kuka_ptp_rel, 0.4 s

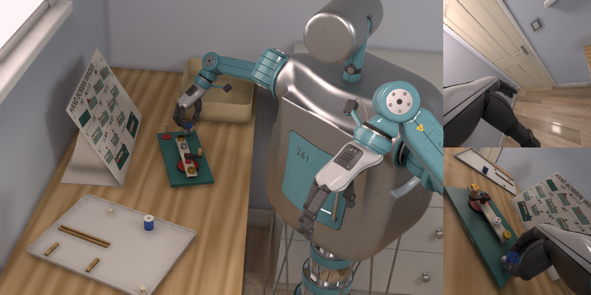R joints -50 26 76 70 97 -71 -78, -15 -673 65, 0 0 -100, 99 -15 0, 21, tips 14 29 124, 24 64 125, 7 65 125. L joints 106 56 -52 116 83 -111 54, 425 266 504, 0 0 -100, -100 0 0, 96, tips 15 12 123, 21 -106 124, 4 -106 125. Torso joints 344. Base. Camera 1133 766 1188, -56 -62 -55, -76 65 5

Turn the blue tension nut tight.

R: PTP_REL {A1 2.23, A2 -12.03, A3 -0.33, A4 22.14, A5 -30.79, A6 14.91, A7 54.70}
R: GRIP(5.9)
R: SET_thumb({thumb_x 1.2, thumb_y 0.6, thumb_z 0.4})
R: SET_index({index_x -0.3, index_y -1.0, index_z 0.8})
R: SET_middle({middle_x -1.0, middle_y -1.1, middle_z 0.3})
L: PTP_REL {A1 0.16, A2 0.00, A3 0.08, A4 -0.10, A5 0.10, A6 -0.11, A7 -0.07}
SET_torso({t1 -1.0})
